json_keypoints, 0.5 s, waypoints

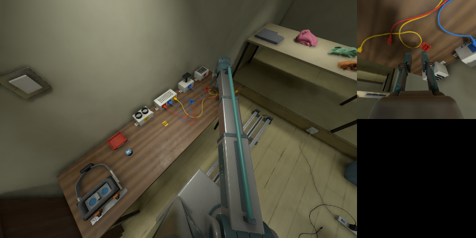R 728 538 101, 19 15 -97, -61 79 1, 23. Base. Camera 4 218 768, 37 37 -85, 70 -71 0
{"arm": {"points": [704.8, 519.8, 217.3, 741.1, 521.3, 101.0, 715.0, 555.4, 101.2]}, "base": [0.0, 0.0, 0.000]}

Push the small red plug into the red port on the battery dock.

{"arm": {"points": [751.6, 469.2, 185.3, 783.2, 450.3, 69.1, 779.7, 493.1, 69.1]}, "base": [-0.3, 0.0, 0.000]}
